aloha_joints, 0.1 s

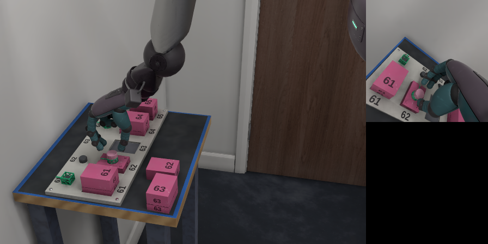R joints -9 72 0 95 11 -26 -4, 588 78 55, 3 0 -100, 100 1 3, 28, tips 15 25 125, 24 69 125, 7 68 125, -10 40 66, -21 39 59. Torso joints 887. Base. Camera 260 761 572, 21 -82 -53, -97 -24 -1
[-0.155, 1.259, -0.005, 1.656, 0.201, -0.454, -0.067, 0.29, 0.015, 0.025, 0.125, 0.024, 0.069, 0.125, 0.007, 0.068, 0.125, -0.010, 0.040, 0.066, -0.021, 0.039, 0.059, 0.887, 0.000, 0.000, 0.000]

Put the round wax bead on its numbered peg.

[-0.158, 1.307, -0.007, 1.622, 0.209, -0.466, -0.064, 0.30, 0.015, 0.025, 0.125, 0.023, 0.069, 0.126, 0.007, 0.068, 0.125, -0.010, 0.041, 0.066, -0.021, 0.039, 0.060, 0.887, 0.000, 0.000, 0.000]
